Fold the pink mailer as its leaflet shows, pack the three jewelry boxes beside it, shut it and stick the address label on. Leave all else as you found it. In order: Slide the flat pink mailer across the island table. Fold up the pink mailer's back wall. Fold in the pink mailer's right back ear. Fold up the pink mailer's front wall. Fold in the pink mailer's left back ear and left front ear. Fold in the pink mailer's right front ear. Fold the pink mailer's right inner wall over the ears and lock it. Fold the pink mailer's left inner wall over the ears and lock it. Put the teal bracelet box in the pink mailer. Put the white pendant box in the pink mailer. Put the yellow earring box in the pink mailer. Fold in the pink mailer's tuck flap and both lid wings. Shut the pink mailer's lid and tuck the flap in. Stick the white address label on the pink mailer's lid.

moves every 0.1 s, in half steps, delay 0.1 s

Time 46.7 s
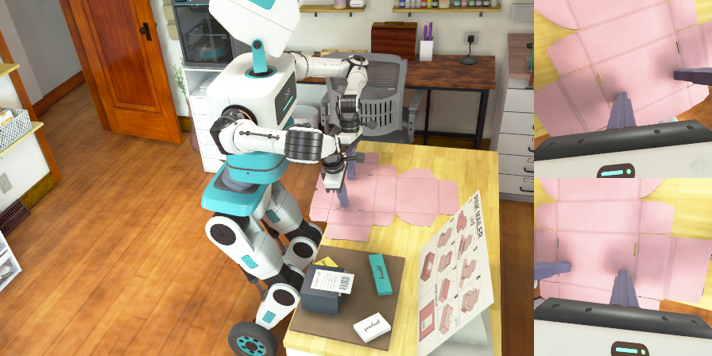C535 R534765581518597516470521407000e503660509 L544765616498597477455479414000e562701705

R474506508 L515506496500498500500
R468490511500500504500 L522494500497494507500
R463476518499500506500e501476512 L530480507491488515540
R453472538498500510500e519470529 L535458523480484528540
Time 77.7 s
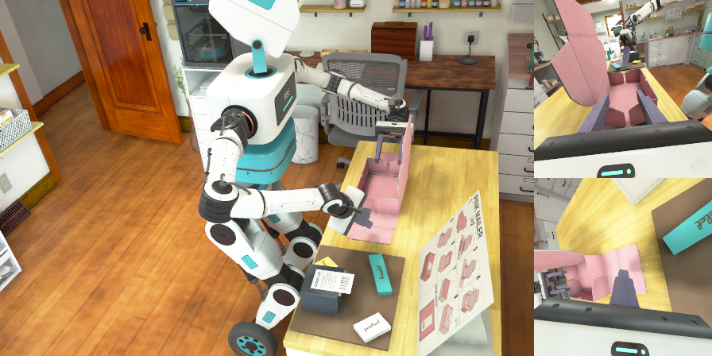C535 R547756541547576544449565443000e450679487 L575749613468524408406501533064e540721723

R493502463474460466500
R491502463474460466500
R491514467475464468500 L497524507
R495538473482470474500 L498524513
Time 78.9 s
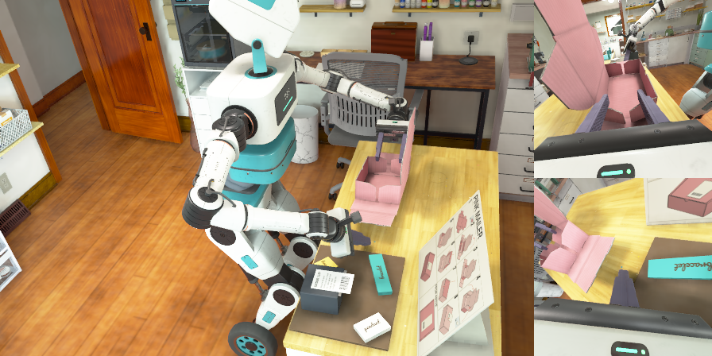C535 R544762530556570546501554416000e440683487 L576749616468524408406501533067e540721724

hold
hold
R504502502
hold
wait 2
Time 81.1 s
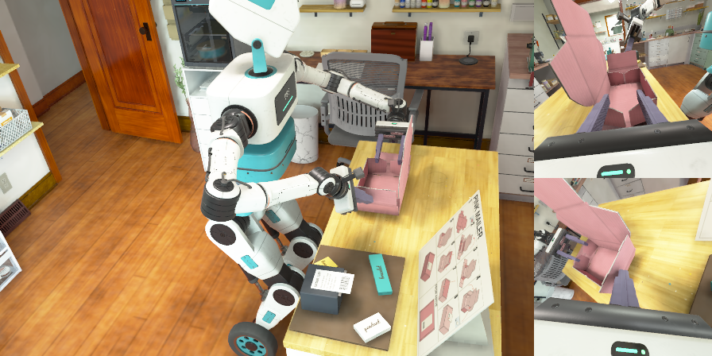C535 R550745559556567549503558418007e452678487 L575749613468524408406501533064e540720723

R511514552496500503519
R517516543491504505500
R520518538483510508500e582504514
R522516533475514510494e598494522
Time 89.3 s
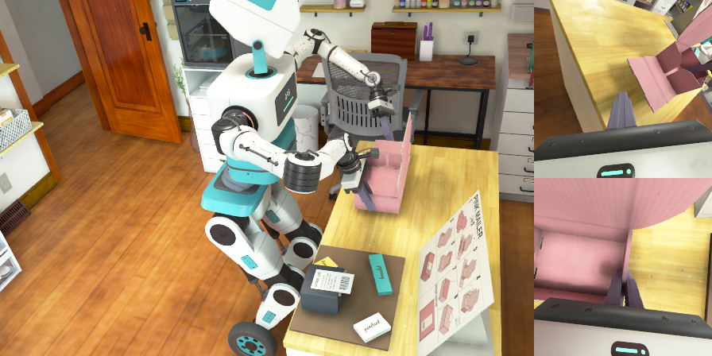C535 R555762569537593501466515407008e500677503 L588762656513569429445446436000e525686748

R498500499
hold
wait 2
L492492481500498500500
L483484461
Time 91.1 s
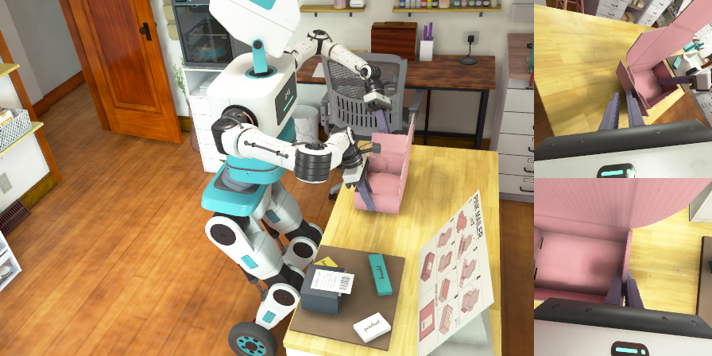C535 R555762570532594490465502406008e508674511 L580744636512568427445443438016e530688745

L462508458494504504527
L469510454497502501483
L475516455504498500500
R502498501500502500500 L481516456510496498500
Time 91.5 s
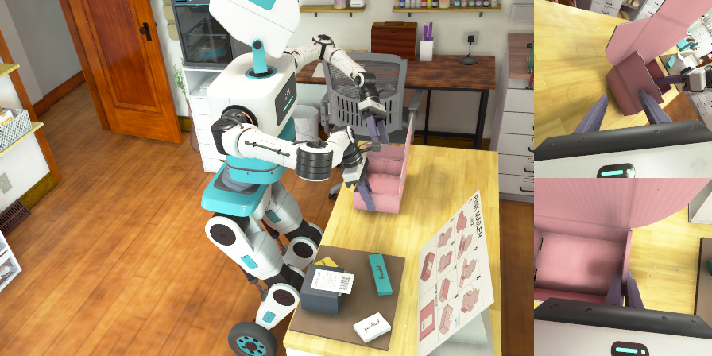C535 R555762570532594488466500406008e508674511 L573746624511566426445441440071e534692742

L487516458519492493500
L493518463527486490500
L504520478535478486488
L506520487543474485485
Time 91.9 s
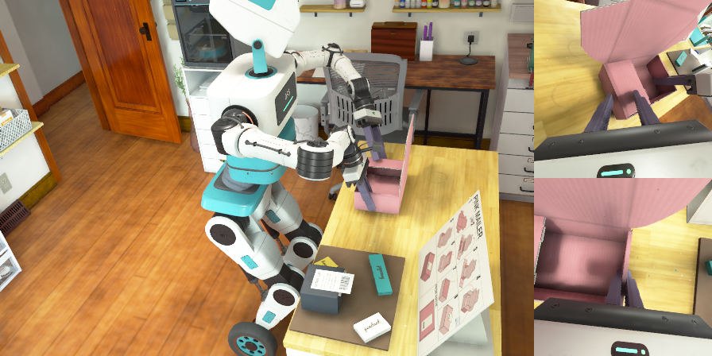C535 R555762569532594487465499406008e509674512 L569749616518575436447452430048e543700733

L507522494545474484500
L506524496543476485488
L507524503534480489500
L505524504525488494500
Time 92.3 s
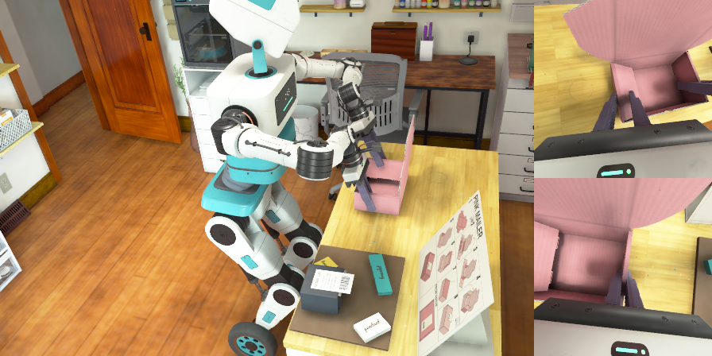C535 R555762569532594486465498406008e509674512 L571752615539587468459485410027e558707710

L505520504514494498500
hold
hold
hold
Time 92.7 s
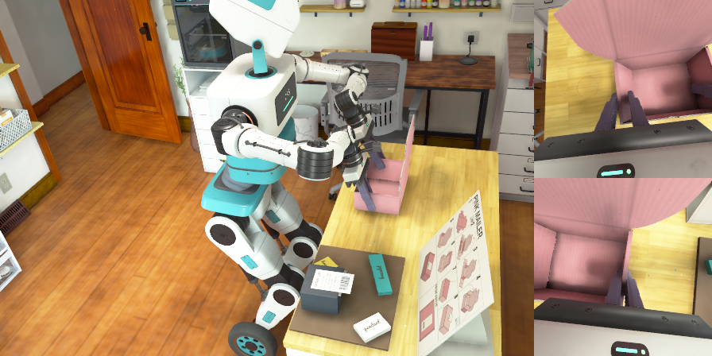C535 R555762569532594487465498406008e509674512 L572754616543588481465497406024e561708700

L501516494501498494511
L504524486502494487500
L502530486500496487500
L498532490496498485500
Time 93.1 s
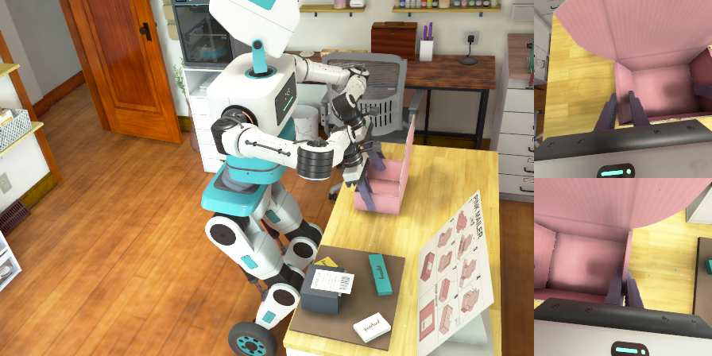C535 R555762569532594486465498406008e509674512 L573755615549586483467500406027e561710698

L496528494495500487500
L498518499497500492490
L501514507498500499490
L504512515500500504490
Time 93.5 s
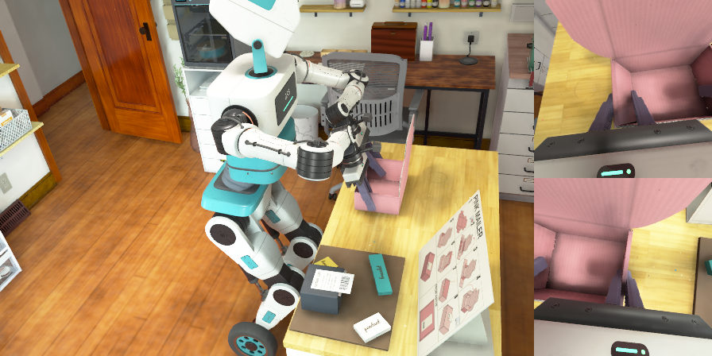C535 R555762569532594487465499406008e509674512 L573759614557580481468500405037e560713697

L506508516500502509464
L503502508500502513500
L502500505500504518500
L501500503502504519500
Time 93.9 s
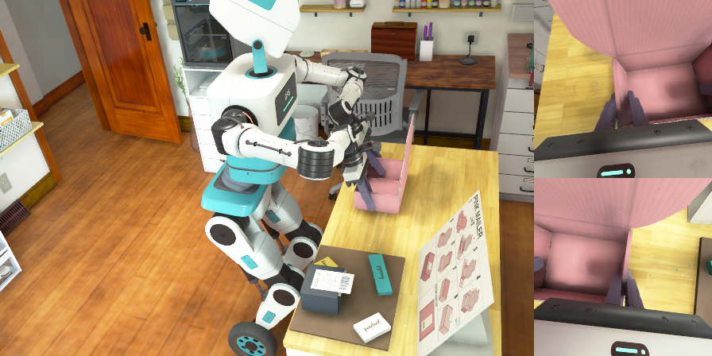C535 R555762570531594488465499406008e509674512 L573760616551583479466497406023e559711703

L501504503508502519500
L500504500513498519500e516484476
L500504500516496518500
L498504499516498517500
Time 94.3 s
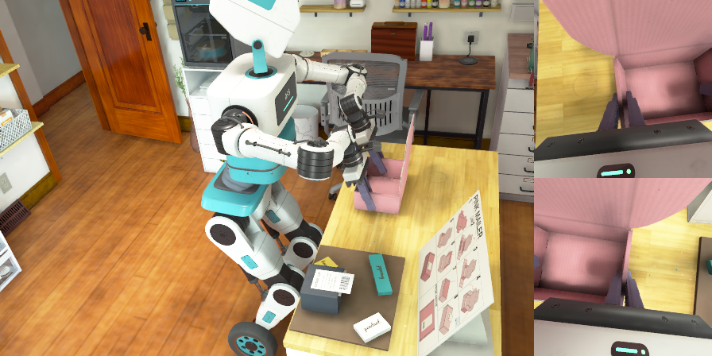C535 R555762570531594487465499406008e509674512 L574760617538591482466495406017e560708702

L499502502512500512500
hold
R503496504 L499504502
hold
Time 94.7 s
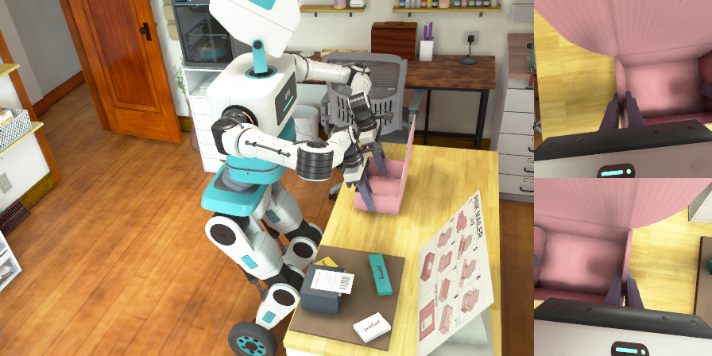C535 R555762570530595488465500406008e509674511 L574760617531594488467498406015e562707699

L498504499503500499500
L498502499499500493500
L498500499496502485500
L499500497492502481500
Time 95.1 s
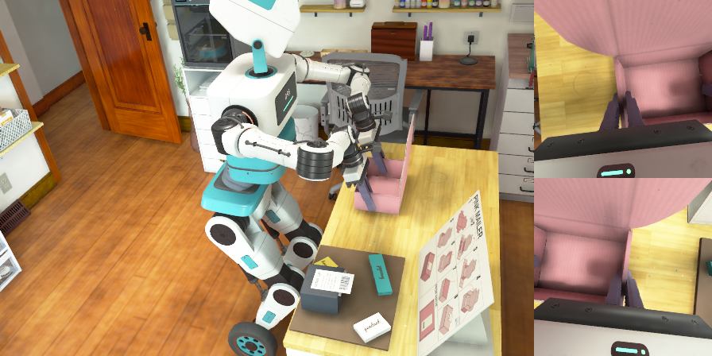C535 R555762569532594487466499406008e509674511 L573760617533593486467498406014e562707699

L499500497491502478500
L499500497491502478500
L498500495488504479500
L496500494487504481500
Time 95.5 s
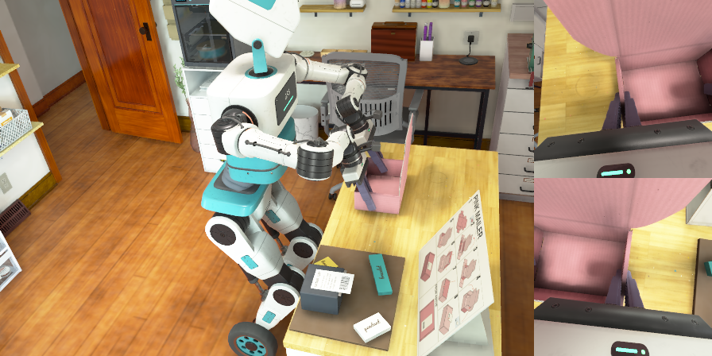C535 R555762569533593487466498406008e509674512 L574760617546587481467497406008e560709702

L494500495488506483500
L494500495495504497500
L494502493503504512500
L496500494509502522500
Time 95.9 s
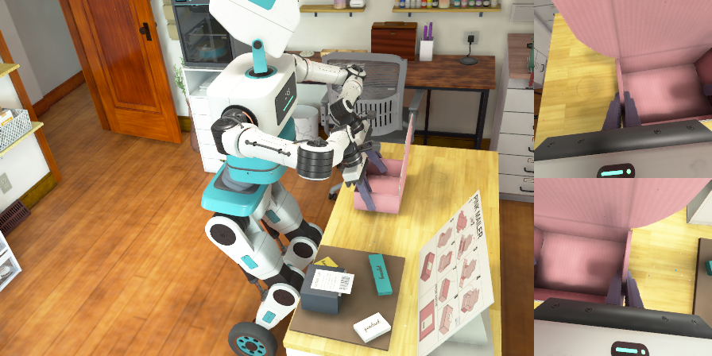C535 R555762570531594487466499406008e509674512 L574760617551583479466497406008e559710704

L494502495511500527500
L495502496513498528500
L498500495511496527500
L500498496508496517500
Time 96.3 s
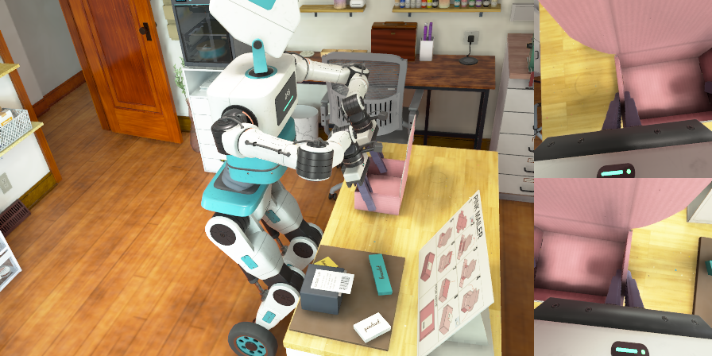C535 R555762569531594487465499406008e509674511 L573760617535593487466500406009e561708700

hold
hold
hold
L498506495498498504505
L498512495494498504500
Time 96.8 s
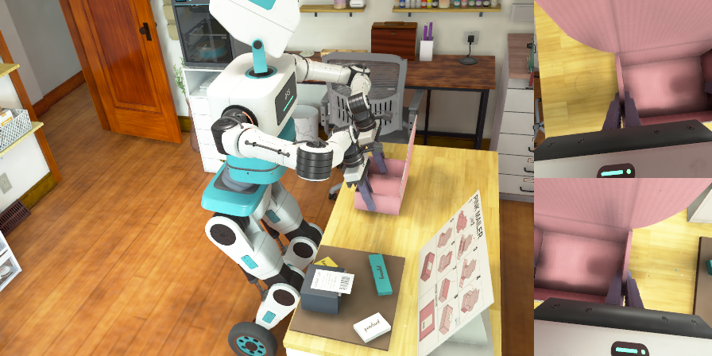C535 R555762569530595488465499406008e508674511 L573760617532594489466501406008e562707698

L500516496494498504500
L498520495494500504500
L499524493494500504500
L501526494494500504500
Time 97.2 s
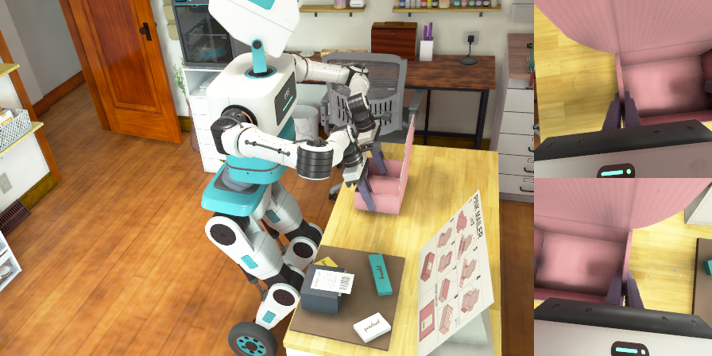C535 R555762569532594486465498406008e509674512 L573761617532594486466497406008e561708701

L499524493494500504500
hold
L498516495
hold
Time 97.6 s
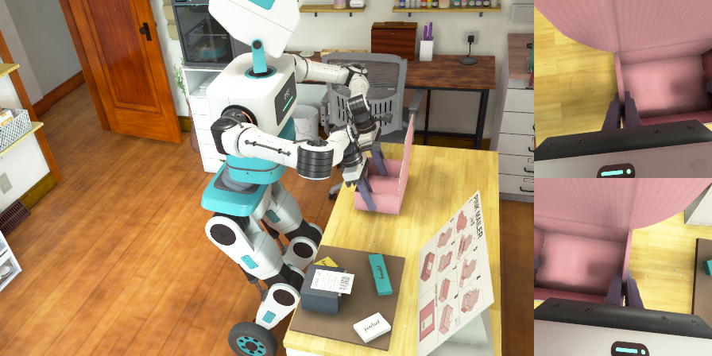C535 R555762569533593486465498406008e509674512 L574763617531594484466496406009e560709702

R500502509506498501518 L498512495497500501517
R500498509 L499498497503498499500
R500494509 L499486497507496499500e513488473
R498494504504500502500 L501484498505496498500
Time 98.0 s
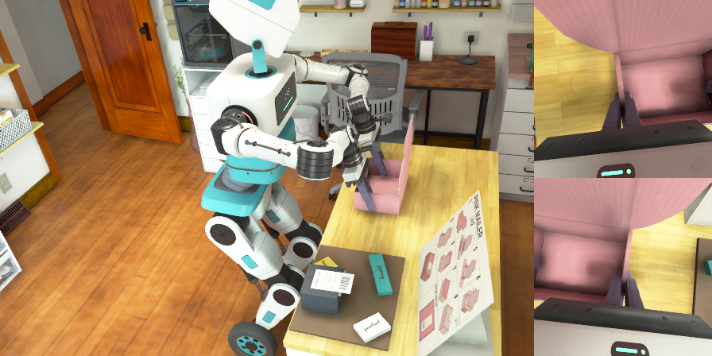C535 R555762569533594487465499406013e509674512 L573763617531594486466497406009e561709701

L500492500503498499500
hold
hold
hold
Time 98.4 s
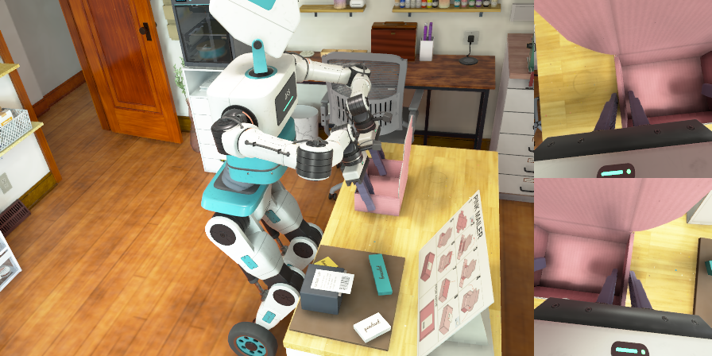C535 R555761570532594488465500406026e508674511 L573761617532594489468500405026e562707698

hold
R495456502 L495458502
R488410501 L491418505
R483396490501506503500 L489404510497502501500
R481406471502516505532 L493412519496502505500e510438525
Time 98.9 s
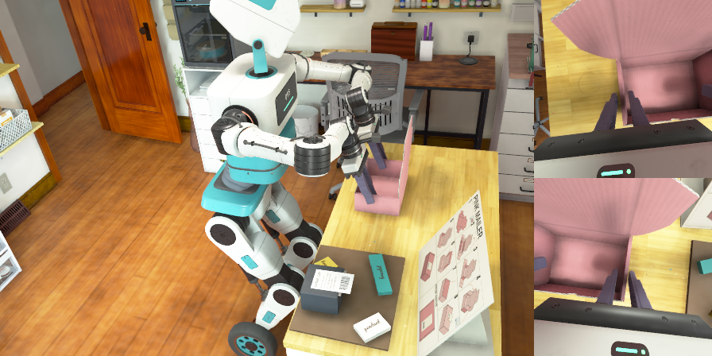C535 R554751570532594488465500406026e507669510 L572752617533594489468500405026e564704697

R479430441506532510500 L510434540488504512500e489440574
R476456416509544513500 L522456561480508519500
R478478401511550514500e435496456 L528470571476510522500
R478490397511552514500 L528478566477508520500
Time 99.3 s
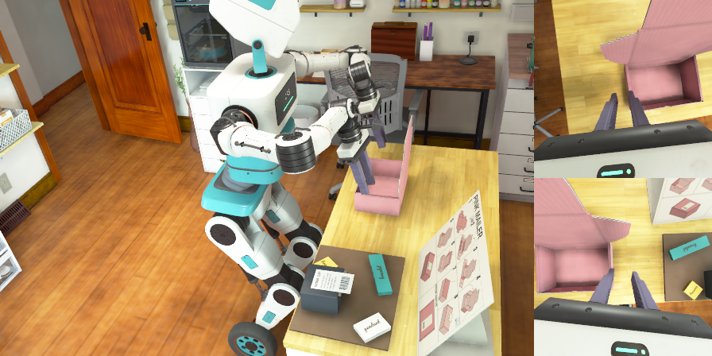C535 R549735558523596487446502416051e496662503 L574737625524595479465488407026e561693712

R482496392510552511500 L516488541487504514500
R489500393510552511500 L505496513496502505500
R496502392511550510500
R500504392510550507500
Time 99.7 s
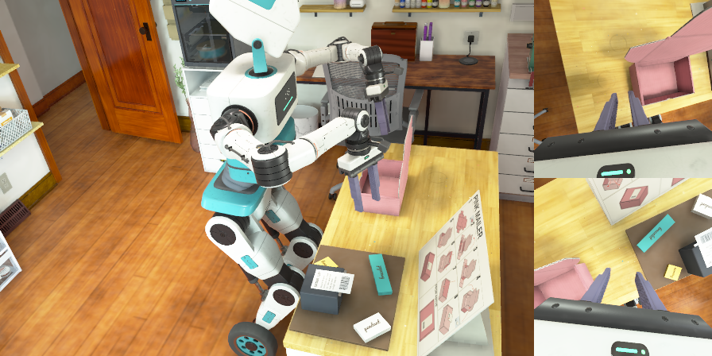C535 R546734535510599489417502444058e482664494 L577734635514594467463474411026e551691727

R505506392508548506500
R508508393509548504500e477508492
R510508394510548502500e483506494
R509506400508544502500e493506497
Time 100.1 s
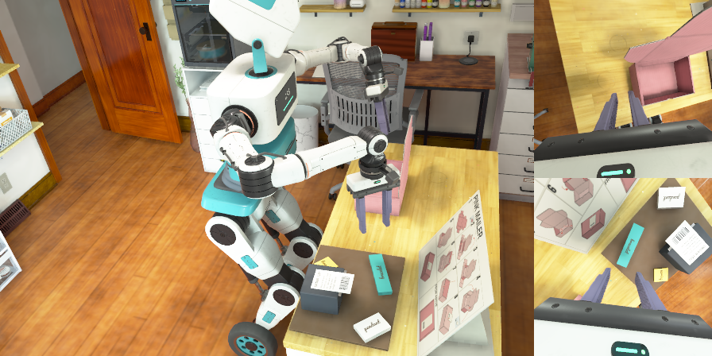C535 R546735512502600496402501478058e474668491 L577734635514594468463475411026e551691727

R505506438504526502500
hold
R502500501
R501498503498500499500
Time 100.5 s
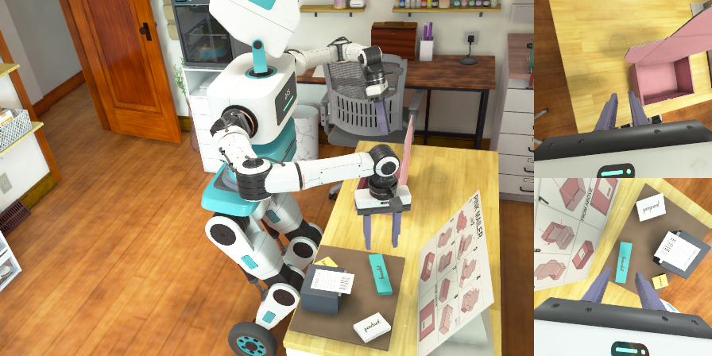C535 R548736498500600500400500499058e473669490 L577734635514594468463475411026e551691727

hold
hold
R500536500500500500494
R500572500
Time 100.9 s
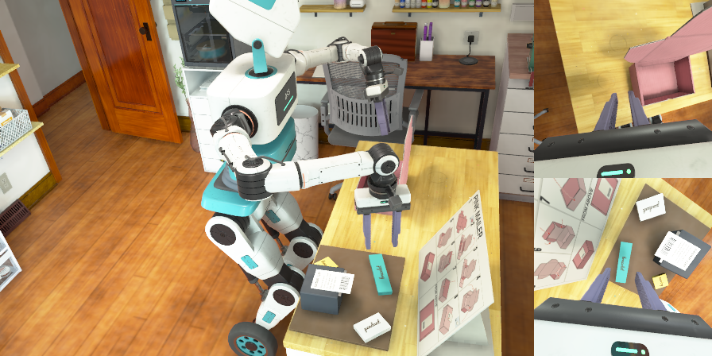C535 R548736498500600500400500499058e473669490 L577734635514594468463475411026e551691727

R498586499
R498580499
R498566499
R498554499
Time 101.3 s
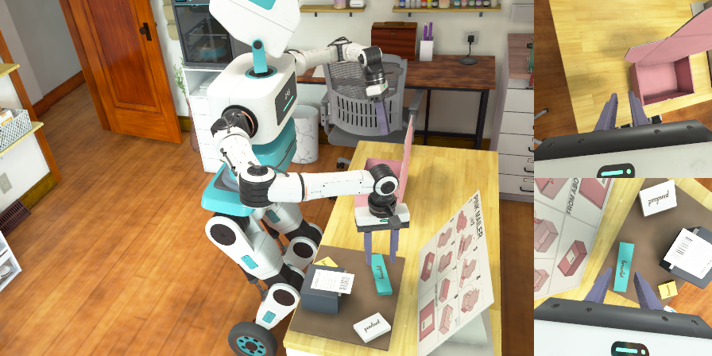C535 R547751498500600500400500499052e474674490 L577734635514594468463475411026e551691727

R500544500
R500536500
R500520500
R500506500
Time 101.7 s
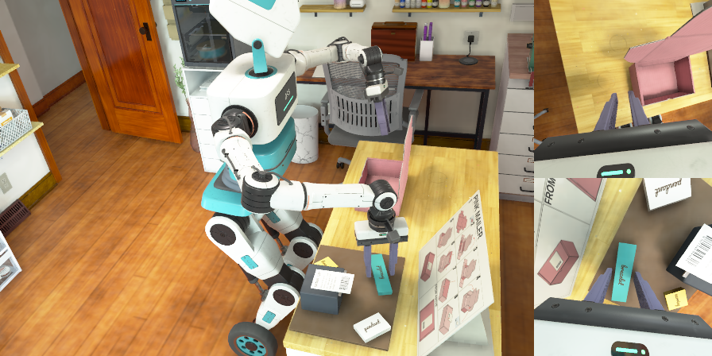C535 R547763498500600500400500499052e475678490 L577734635514594468463475411026e551691727

hold
R500500500500500500482
hold
hold
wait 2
